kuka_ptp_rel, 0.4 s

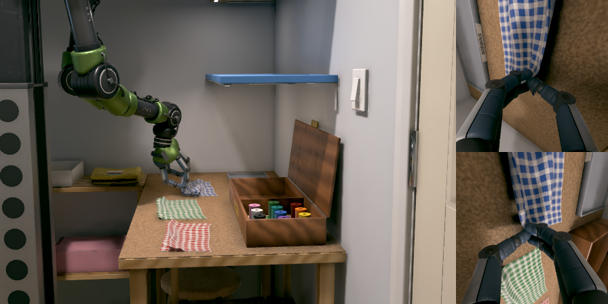R joints -55 7 69 8 -82 53, 369 113 39, 50 0 -86, 86 0 50, 0, tips 0 -11 143, 12 -2 145, -12 -1 144. L joints 19 -17 94 -3 -86 -18, 367 301 38, 50 -1 -87, -87 0 -50, 0, tips 0 1 144, 12 -8 147, -12 -10 144. Torso joints 792. Base. Camera 364 -1769 410, 8 99 -14, 100 -8 -1

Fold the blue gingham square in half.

R: PTP_REL {A1 -0.10, A2 0.26, A3 -1.24, A4 1.83, A5 -0.22, A6 -0.32}
L: PTP_REL {A1 -0.14, A2 0.20, A3 -1.13, A4 -0.72, A5 -1.04, A6 0.23}
